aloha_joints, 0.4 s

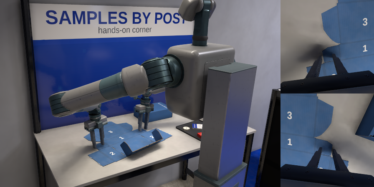R joints 61 37 -89 94 69 -72 59, 574 -177 821, -2 10 -99, 0 -100 -10, 44. L joints 64 37 -93 95 70 -69 62, 571 179 822, -2 -9 -100, 2 -100 9, 44. Torso joints 836. Base. Camera -625 965 1589, 70 -65 -30, -67 -74 3
[1.113, 0.643, -1.625, 1.654, 1.225, -1.210, 1.076, 0.35, 1.066, 0.638, -1.550, 1.637, 1.210, -1.249, 1.029, 0.34, 0.836, 0.000, 0.000, 0.000]

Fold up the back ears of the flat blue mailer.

[1.106, 0.631, -1.630, 1.661, 1.192, -1.197, 1.103, 0.35, 1.056, 0.628, -1.553, 1.651, 1.170, -1.237, 1.063, 0.34, 0.835, 0.000, 0.000, 0.000]
